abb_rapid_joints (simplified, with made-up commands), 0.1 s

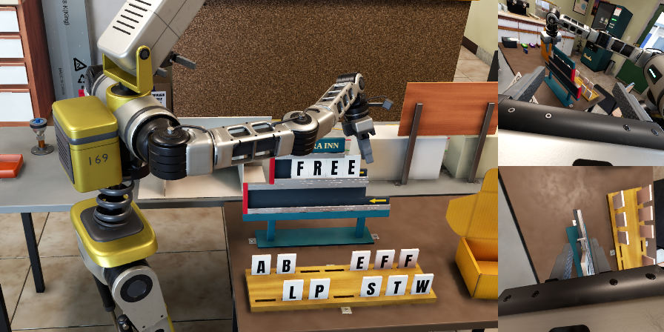R joints 89 11 -80 43 -119 95 52, 640 -187 1057, 19 -30 -93, -40 -89 21, 29. L joints -2 33 53 137 -53 88 -21, 269 242 1222, 38 -92 -7, -92 -39 8, 110. Torso joints 474. Base. Camera -347 -1195 1804, 45 74 -50, 87 -50 4
T_ROB_R: MoveAbsJ [89.0,10.6,-80.0,42.7,-118.8,95.3,51.7], v10, fine, tool0;
T_ROB_R: g_MoveTo 28.5;
T_ROB_L: MoveAbsJ [-1.8,32.6,53.1,136.8,-52.5,87.5,-21.1], v10, fine, tool0;
T_ROB_L: g_MoveTo 110.0;
Set_torso [474.0];
Set_base [0.0,0.0,0.0];

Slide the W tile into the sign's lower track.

T_ROB_R: MoveAbsJ [89.2,9.7,-80.2,40.6,-118.9,94.7,50.6], v100, fine, tool0;
